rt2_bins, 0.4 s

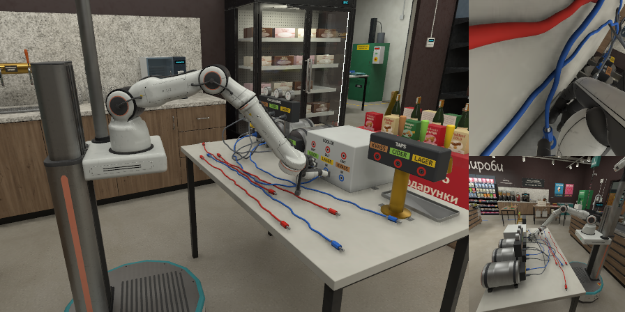R 855 -130 836, 96 5 -29, -13 95 -28, 17, tips 24 39 154, 25 94 157, 9 61 105, -14 57 94, -31 56 84. Base. Camera 108 -1267 1362, 27 91 -32, 96 -29 -1

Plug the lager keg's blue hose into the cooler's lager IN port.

0 128 128 128 128 128 128 238 128 132 128 128 124 128 128 128 128 128 128 128 128 128 128 128 128 128
